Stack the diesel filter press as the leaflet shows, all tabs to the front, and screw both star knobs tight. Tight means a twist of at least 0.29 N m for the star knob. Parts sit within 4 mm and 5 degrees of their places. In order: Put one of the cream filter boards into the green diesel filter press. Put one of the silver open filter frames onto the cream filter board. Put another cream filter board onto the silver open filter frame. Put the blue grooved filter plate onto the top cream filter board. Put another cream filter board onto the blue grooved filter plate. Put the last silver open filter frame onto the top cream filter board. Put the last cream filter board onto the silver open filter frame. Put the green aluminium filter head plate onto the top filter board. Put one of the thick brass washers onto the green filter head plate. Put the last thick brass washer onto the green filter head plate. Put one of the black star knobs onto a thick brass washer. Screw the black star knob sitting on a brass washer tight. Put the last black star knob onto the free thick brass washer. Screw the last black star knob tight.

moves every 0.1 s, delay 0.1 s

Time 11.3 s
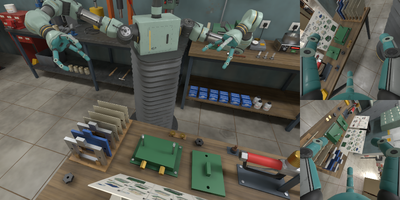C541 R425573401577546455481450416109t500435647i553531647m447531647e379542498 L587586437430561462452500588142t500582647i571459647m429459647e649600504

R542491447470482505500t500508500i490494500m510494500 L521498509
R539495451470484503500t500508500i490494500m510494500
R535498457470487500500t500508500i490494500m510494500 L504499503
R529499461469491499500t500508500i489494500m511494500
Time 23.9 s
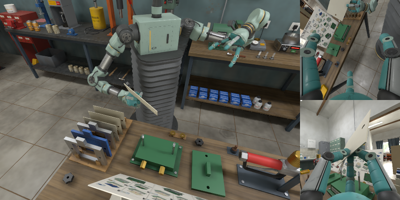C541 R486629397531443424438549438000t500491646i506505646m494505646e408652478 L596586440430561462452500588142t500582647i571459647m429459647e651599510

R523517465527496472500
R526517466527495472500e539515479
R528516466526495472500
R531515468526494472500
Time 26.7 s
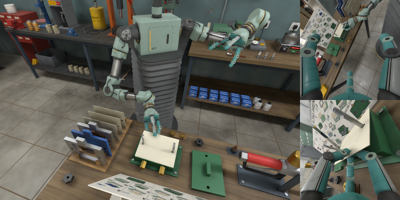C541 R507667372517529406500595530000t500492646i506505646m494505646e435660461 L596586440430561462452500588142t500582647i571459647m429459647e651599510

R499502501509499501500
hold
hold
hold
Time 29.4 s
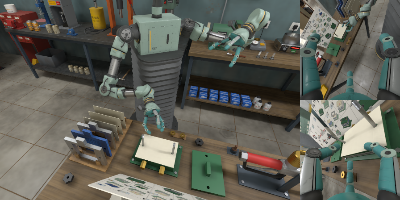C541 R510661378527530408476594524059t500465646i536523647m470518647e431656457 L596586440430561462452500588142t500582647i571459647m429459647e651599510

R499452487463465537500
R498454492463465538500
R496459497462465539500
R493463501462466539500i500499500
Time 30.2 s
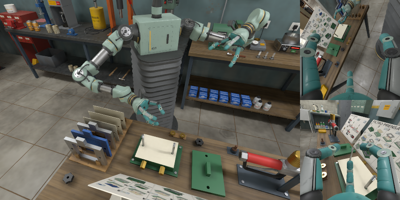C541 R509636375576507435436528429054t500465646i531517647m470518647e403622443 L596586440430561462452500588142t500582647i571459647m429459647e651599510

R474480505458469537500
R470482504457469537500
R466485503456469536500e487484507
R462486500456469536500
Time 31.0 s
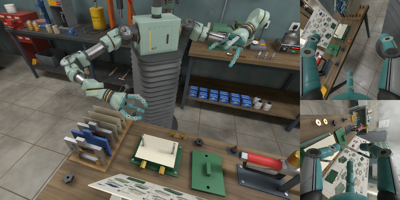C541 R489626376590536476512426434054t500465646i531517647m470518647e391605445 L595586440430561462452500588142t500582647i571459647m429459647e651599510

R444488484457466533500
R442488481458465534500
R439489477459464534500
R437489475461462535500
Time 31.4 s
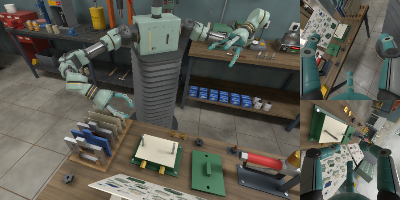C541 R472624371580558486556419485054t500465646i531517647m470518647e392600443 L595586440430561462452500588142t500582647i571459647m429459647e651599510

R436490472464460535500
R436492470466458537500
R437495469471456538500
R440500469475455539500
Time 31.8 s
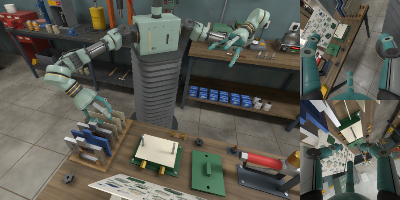C541 R451622363559580489576450542054t500465646i531517647m470518647e397595436 L595586440431561462452500588142t500582647i571459647m429459647e651599510

R446508470482454540500
R452516472489454540500
R462522477496458538500
R472525483501464533500
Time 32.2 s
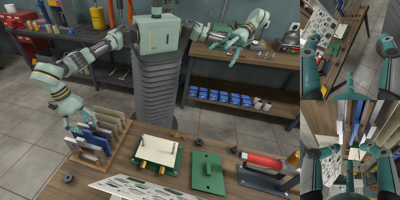C541 R433625353527596493557490582054t500465646i531517647m470518647e408590426 L595586440431561462452500588142t500582647i571459647m429459647e651599510

R482526490502474525500
R490525495502483517500
R495518499
hold
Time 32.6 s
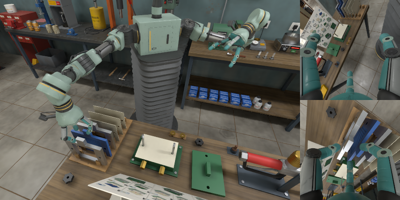C541 R426634349502600499532500595054t500465646i531517647m470518647e419590419 L596586440430561462452500588142t500582647i571459647m429459647e651599510

hold
hold
R501499502500500500500
R501498502
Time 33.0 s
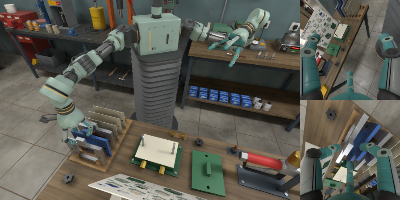C541 R425635349500600500531500595054t500465646i531517647m470518647e420591419 L595586440431561462452500588142t500582647i571459647m429459647e651599510

hold
R501499502t500504500i496498500m504498500
R501507502t500512500i489494500m510494500
R502517502i489494500m510494500
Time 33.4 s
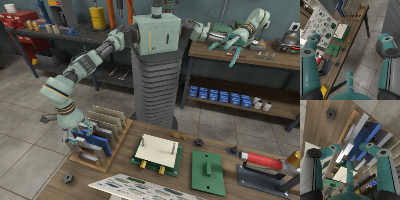C541 R425636349500600500531500595050t500467646i529516647m471517647e420591419 L596586440430561462452500588142t500582647i571459647m429459647e651599510

R502526501t500512500i488493500m511494500
R502530501t500512500i488493499m511494500
R501529501t500507500i497498499m506496500
R501525502t500505497i492495495m507495496
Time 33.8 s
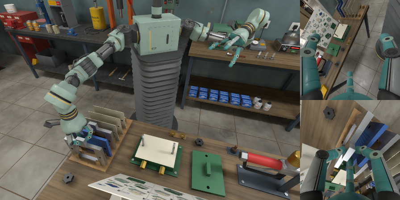C541 R426643349500600500531500595021t500481647i515510647m484510647e421595419 L595586440431561462452500588142t500582647i571459647m429459647e651599510

R500517502t500513492i484488489m515489489
R500510503t500522486i476484482m522485482
Ri482485486m517486486
Ri489485490m511486490
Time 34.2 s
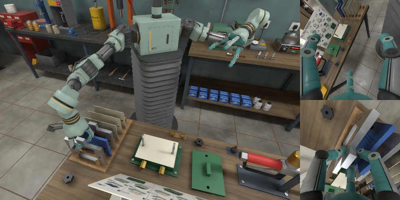C541 R426648349500600499530501595010t500482645i506508642m493508642e421598419 L596586440430561462452500588142t500582647i571459647m429459647e651599510

Rt500519489i490484490
Ri490483490m510485490
hold
Rt500520489i491483490m509485491
hold
Ri492483491m508485492
hold
Rt500521488i493482491m507484492
hold
Rt500522488i494482492m506484492
hold
Ri495482492m505484493
R499501502
R499492502i496481492m504484493
R499482502e501487497
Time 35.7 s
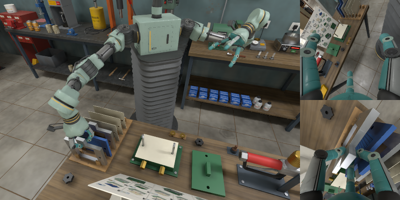C541 R426648349500600499530501595009t500481645i506507642m493507642e421598420 L596586440430561462452500588142t500582647i571459647m429459647e651599510

R500472502500500500500t500523487i497481492
R501463501497500501500i497481492m504484493
R509465500491500502500t500521489i484488486m516488487
R517472499484500504500
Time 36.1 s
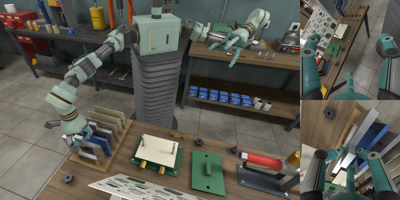C541 R426642349500600499530501595010t500481645i506507642m492507642e419595419 L595586439431561462452500588142t500582647i571459647m429459647e651599510

R525479498478499506500
R530485499475499507500i485487487
R534486500474499507500
R537489502474499507500
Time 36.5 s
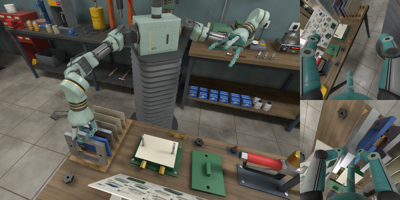C541 R433636347493597477529524593009t500481645i505508642m494508642e413596424 L595586440431561462452500588142t500582647i571459647m429459647e651599510

R540491504474499507500
R543494506474499507500
R546496508474500507500
R549498509474500507500
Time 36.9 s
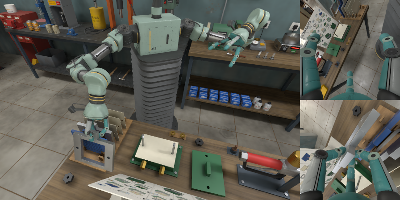C541 R445634346485586452525551583009t500481645i505508642m494508642e409600427 L595586440431561462452500588142t500582647i571459647m429459647e651599510

R552500511474500507500
R554501513473499507500
R556502515473499507500
R557503517473500507500
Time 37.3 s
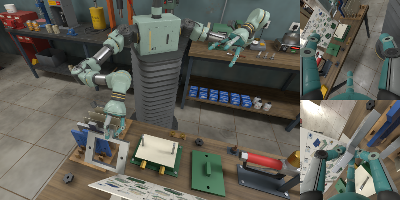C541 R460635348479569430520573566010t500481646i505508641m494508641e413607426 L595586440431561462452500588142t500582647i571459647m429459647e651599510

R559503519473500508500
R561505522473501508500
R563505524473500508500
R563506526473501508500
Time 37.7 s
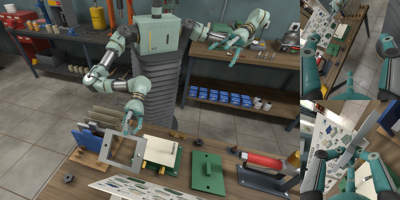C541 R479636353474546415513589544010t500480646i505508641m494508641e425618424 L596586440431561462452500588142t500582647i571459647m429459647e651599510

R563506529473500508500
R562506531473501508500t500522488
R561504533473500508500i487486488
R557503533473501508500
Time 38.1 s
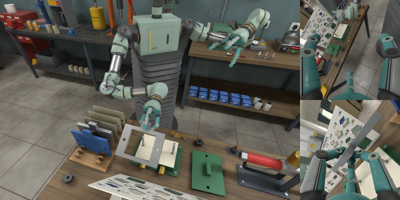C541 R498639361471519406505598518010t500480646i504508641m494508641e444631425 L596586440430561462452500588142t500582647i571459647m429459647e651599510

R548503531476500507500i487487489
R537504526480500506500
R522503517486500504500
hold
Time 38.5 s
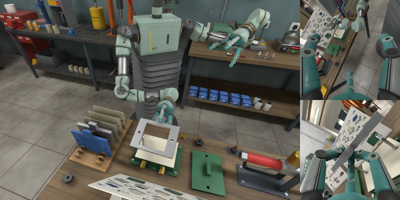C541 R514640369470495405498600495010t500480646i504508640m493508641e460640429 L596586440430561462452500588142t500582647i571459647m429459647e651599510

R502498504
hold
Rt500523487i488486490m514488489
R499497501498500500500
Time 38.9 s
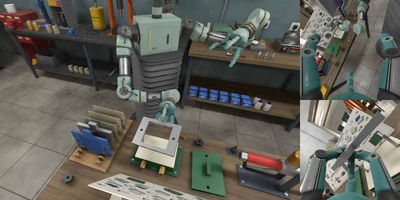C541 R515640370470490405497600491010t500480646i504508640m493508641e463641430 L596586440430561462452500588142t500582647i571459647m429459647e651599510

hold
hold
R498503501499496505500
R497508502500492508500
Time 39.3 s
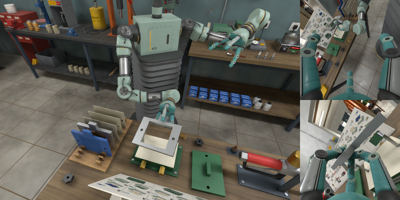C541 R516640371470490405497599490011t500480646i503509640m493508641e463641430 L596586440430561462452500588142t500582647i571459647m429459647e651599510

R496512503500489511500i490485491m515488489
R496511503501489511500
R496507502500492508500
hold
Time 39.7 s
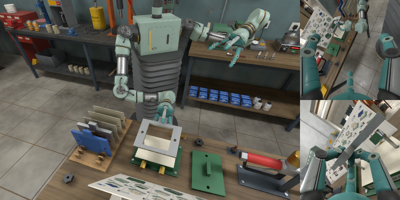C541 R515644371481489402488599491011t500480646i504509640m493508641e458639429 L596586440430561462452500588142t500582647i571459647m429459647e651599510

hold
hold
hold
hold
hold
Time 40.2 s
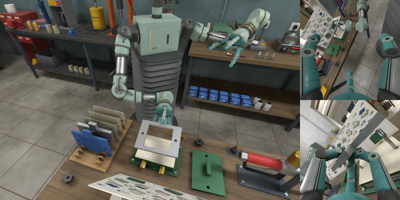C541 R515645371484489402486599492011t500480646i504509640m493508641e456637428 L596586440430561462452500588142t500582647i571459647m429459647e651599510

hold
hold
R499496501i491484492
hold
Rt500524486
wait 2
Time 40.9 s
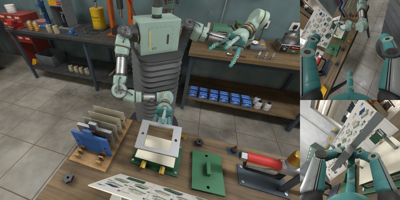C541 R515645371484489402486599492011t500480646i504509641m493508641e456637428 L596586440430561462452500588142t500582647i571459647m429459647e651599510

R500500502498504498500
R501504502498507497500
R501508502498507497500e518509507
R500510502
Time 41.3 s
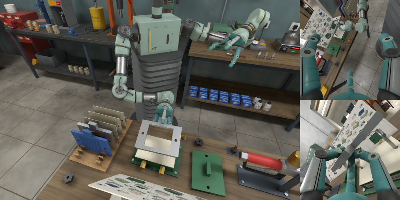C541 R515645371481489402487599492011t500480646i504509641m493508641e457639429 L596586440430561462452500588142t500582647i571459647m429459647e651599510

R499507501498502499500
hold
hold
Ri492483492
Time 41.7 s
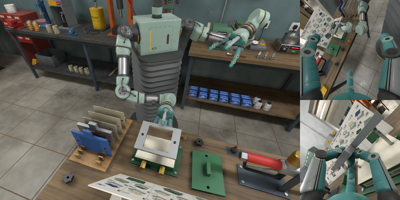C541 R516649371477489403488599492011t500480646i504509641m493508641e460641430 L596586440430561462452500588142t500582647i571459647m429459647e651599510

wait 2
R499504502500501500500
R499511503502502500500
R499520504506502499500
R500525504510503498500
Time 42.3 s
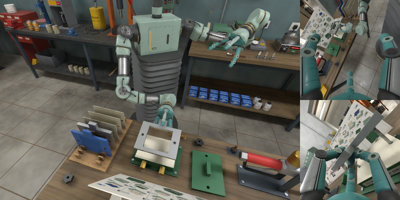C541 R516650371476490403489599493010t500480646i504508641m493508641e461641431 L596586440430561462452500588142t500582647i571459647m429459647e651599510

R500528503514502497500
R500530503517502496500i486486488m515487488
R500528503519502495500
R499524503520502495500i486485487
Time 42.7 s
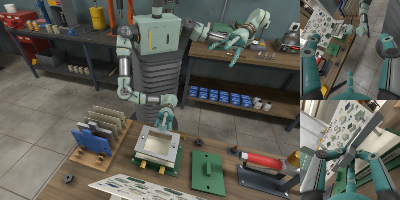C541 R516659372473503404492599506010t500482645i504509642m494509642e462644433 L596586440430561462452500588142t500582647i571459647m429459647e651599510

R500518503520502495500
R500514503518501495500e501497497
R500509503513501496500
Rt500519489
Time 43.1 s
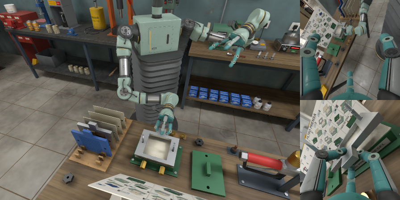C541 R516666372472524407497597526010t500484644i504510642m493510642e463645434 L596586440430561462452500588142t500582647i571459647m429459647e651599510

Ri486483486m516485486
hold
hold
R500500503502500499500t500514494i489487490m513488490
Rt500505498i496495497m505496497
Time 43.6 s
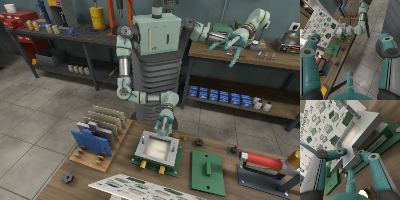C541 R516668372472530409500595531010t500485643i504511643m493510643e463644433 L596586440430561462452500588142t500582647i571459647m429459647e651599510

R500500504t500499500i501500500m499500500
R500499504502500500500t500498500i502500500m498500500
R500498504t500497500i503500499m498500499
R500498504t500496500i503500499m497501499
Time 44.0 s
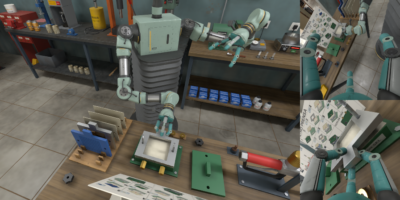C541 R516669373472531409500594533016t500483643i506514644m491513644e463645434 L596586440430561462452500588142t500582647i571459647m429459647e651599510

R500499505t500490501i515504501m487503501
R500499506t500491502i520503502m484505502
R500500507t500493503i521502503m483504503
R500501507i517499502m486501502
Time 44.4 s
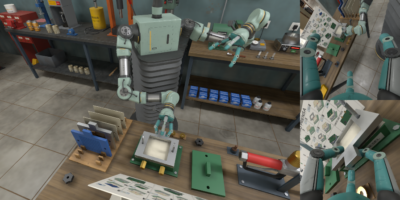C541 R517669374472532410500594534035t500474644i517519645m481516645e463645434 L596586440430561462452500588142t500582647i571459647m429459647e651599510

R501502508t500498501i511497501m495498501
R502503510i500497500m501497500
R504502516i494497500m504498500
R505501522m504499500
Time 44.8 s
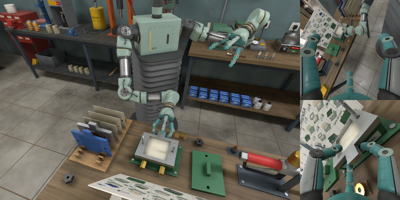C541 R517670376472532410500594534051t500471646i533517646m470516646e464647436 L596586440430561462452500588142t500582647i571459647m429459647e651599510

R506499528i495499500
R504496529502499498500
R495489523507497494500
R482481513512495490500
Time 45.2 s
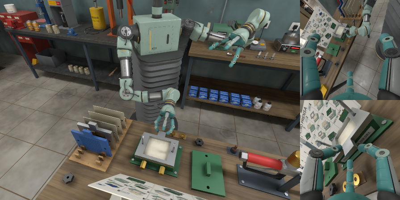C541 R519670383472533410500594534044t500470646i526515646m474515646e465651440 L596586440430561462452500588142t500582647i571459647m429459647e651599510

R470473504516494487500
R463468499518494485500e453489491
R458465497518494484500
R454462496518494483500
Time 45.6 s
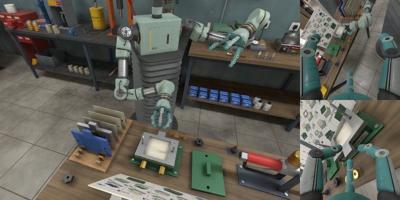C541 R513664387482549414509587548044t500470646i526515646m474515646e455651441 L596586440430561462452500588142t500582647i571459647m429459647e651599510

R450460495518495483500
R446458495518495483500
R442458495518495483500
R439459496518496483500
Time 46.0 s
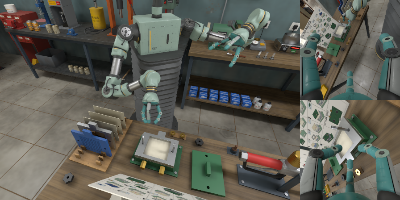C541 R499653385498566425521574564044t500470646i526515646m474515646e438646439 L596586440430561462452500588142t500582647i571459647m429459647e651599510

R436460498518496483500
R434462501519497484500
R432466506519497485500e424451521
R431470510519497485500e429454531
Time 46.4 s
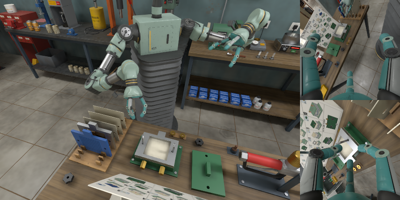C541 R480642385514578439529555578044t500470646i526515646m474515646e415632439 L596586440430561462452500588142t500582647i571459647m429459647e651599510

R431476516519497486500e435459540
R431480521520497486500e441461545
R432487526521497487500e449465548
R435493531521496488500e459474548
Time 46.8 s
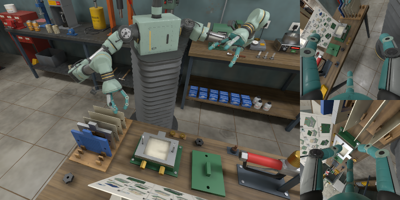C541 R459634389528586457534533588044t500470646i526515646m474515646e393618451 L595586440430561462452500588142t500582647i571459647m429459647e651599510

R441501535521496489500e470485545
R448508537519495490500
R463517530515496493500
R477521521510497496500
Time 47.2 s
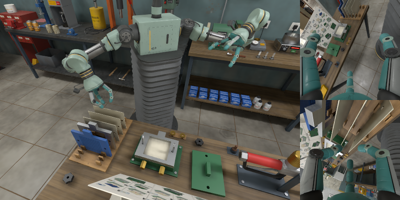C541 R440634400541588478533508594044t500470646i526515646m474515646e382612466 L595586440430561462452500588142t500582647i571459647m429459647e651599510

R489518511
hold
R499504503501500500500
hold
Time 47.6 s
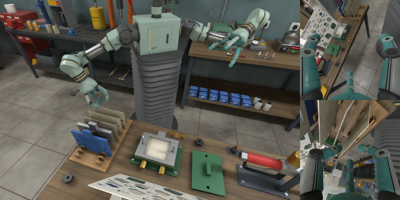C541 R435639405545588487530499595044t500470646i526515646m474515646e381615472 L595586440431561462452500588142t500582647i571459647m429459647e651599510

hold
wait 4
R501499501
hold
hold
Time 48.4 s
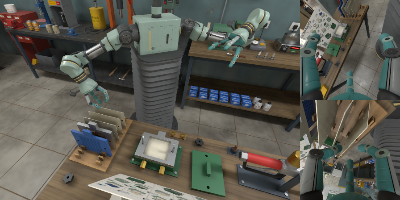C541 R435640405545588487530498595044t500470646i526515646m474515646e381616472 L595586440431561462452500588142t500582647i571459647m429459647e651599510

hold
R500510501t500504500i497498500m503498500
R500520501i496497500m504498500
R500528501t500504500m504498500
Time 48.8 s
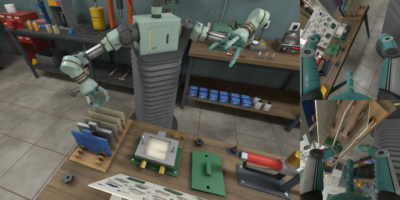C541 R435641405545588487530498595041t500472646i525514646m475514646e381616472 L595586440431561462452500588142t500582647i571459647m429459647e651599510

R501528501t500504500i496498500m504498500
R500520501t500504500i496498500m504498500
Rt500504500i496498500m504497500
Rt500504500i496498500m504497500
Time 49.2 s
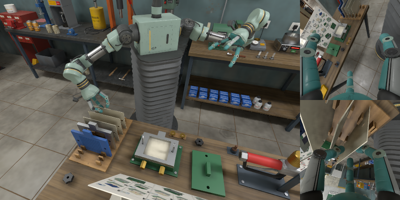C541 R435650405545588487530498595030t500477646i520512646m480512646e384623474 L595586440431561462452500588142t500582647i571459647m429459647e651599510

Rt500504500i496498500m504497500
Rt500504500i496498500m504498500
Rt500504500i496497500m504498500
Rt500504500i496497500m504498500
